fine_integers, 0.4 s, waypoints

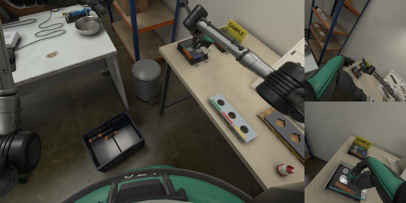R 651 -300 60, 25 6 -97, 29 -96 1, 7, tips 14 36 125, 24 57 126, 6 59 125, -10 43 56, -22 42 51. L 517 42 337, -20 -91 -36, -98 19 7, 96, tips 15 12 123, 21 -106 124, 4 -106 125, -13 -107 122, -28 -104 102. Base. Camera 107 -10 522, 50 -8 -86, -14 -99 1
65131,-30025,6024,-30583,-4496,-4001,726,1369,3563,12487,2363,5706,12590,614,5872,12522,-1020,4267,5559,-2192,4173,5094,51728,4221,33686,13335,-15412,8348,9600,1502,1197,12309,2112,-10566,12424,398,-10619,12530,-1256,-10691,12154,-2814,-10438,10222,0,0,0

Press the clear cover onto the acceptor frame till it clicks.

65553,-29990,4765,-30728,-3833,-4012,0,1642,4973,12069,2218,4917,12309,554,5293,12246,-1055,4217,5613,-2151,4171,5097,51699,4214,33701,13333,-15415,8351,9600,1501,1195,12310,2112,-10563,12425,398,-10616,12531,-1257,-10692,12153,-2814,-10436,10223,1,-1,6
